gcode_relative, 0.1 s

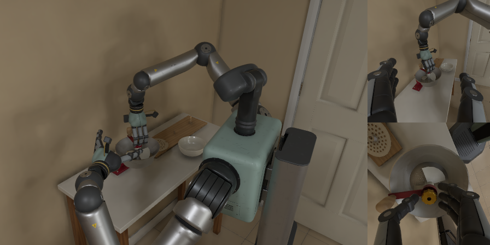R 561 -131 216, 0 1 -100, -79 62 0, 41, tips 0 -30 145, 23 27 146, 0 28 147, -23 27 146. L 450 141 378, 28 -96 -7, -94 -26 -21, 126, tips 0 76 145, 23 -74 147, 0 -74 147, -23 -74 147. Base. Camera -158 891 1010, 38 -78 -49, -89 -45 4

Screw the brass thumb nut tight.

T1 G91 G1 X0.4 Y-0.1 Z-0.1 A0.1 B0.0 C11.8 S40.0
